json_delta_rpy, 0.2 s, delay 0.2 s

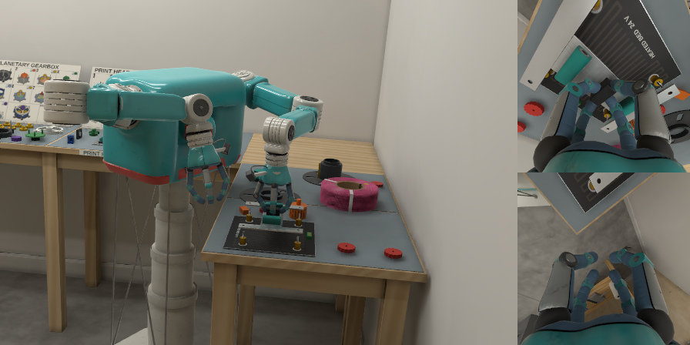R 391 -296 1013, 29 -1 -96, 65 -73 21, 27, tips 0 -20 123, 20 0 123, 0 20 123, -20 0 123. L 432 -78 939, 0 1 -100, -86 -51 0, 29, tips 0 21 122, 15 0 122, 0 -21 122, -10 0 122. Base. Camera 1240 -1338 1471, -54 79 -28, 81 58 6

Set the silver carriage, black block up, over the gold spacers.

{"left": {"position": {"x": -0.4, "y": 1.2, "z": -5.5}, "rotation": {"roll": -0.3, "pitch": -0.3, "yaw": 0.0}, "grip": 0.11, "index": {"index_x": 0.8, "index_y": -1.0, "index_z": 0.8}, "ring": {"ring_x": -0.7, "ring_y": -1.0, "ring_z": 0.8}}}
